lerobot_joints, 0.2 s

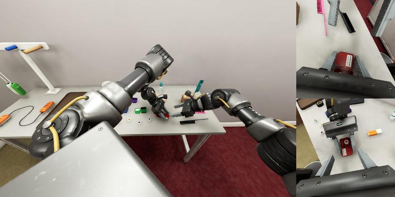R joints 81 -13 -86 46 -57 25 -136, 533 224 88, -24 69 -68, 94 33 0, 70. L joints 102 6 143 100 78 -3 -82, 517 269 16, 23 -65 -73, -94 -33 0, 51. Torso joints 655. Camera 110 58 577, 54 51 -67, 69 -72 0
{"right_j1.pos": 81.2, "right_j2.pos": -13.0, "right_j3.pos": -86.0, "right_j4.pos": 46.5, "right_j5.pos": -57.0, "right_j6.pos": 25.5, "right_j7.pos": -135.7, "right_grip.pos": 64, "left_j1.pos": 101.9, "left_j2.pos": 5.6, "left_j3.pos": 143.2, "left_j4.pos": 100.5, "left_j5.pos": 77.5, "left_j6.pos": -2.7, "left_j7.pos": -82.3, "left_grip.pos": 47, "t1.pos": 654.7}

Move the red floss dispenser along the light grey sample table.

{"right_j1.pos": 81.2, "right_j2.pos": -13.0, "right_j3.pos": -85.9, "right_j4.pos": 46.5, "right_j5.pos": -57.1, "right_j6.pos": 25.4, "right_j7.pos": -135.7, "right_grip.pos": 64, "left_j1.pos": 101.8, "left_j2.pos": 5.5, "left_j3.pos": 143.4, "left_j4.pos": 100.3, "left_j5.pos": 77.4, "left_j6.pos": -2.8, "left_j7.pos": -82.2, "left_grip.pos": 59, "t1.pos": 654.6}
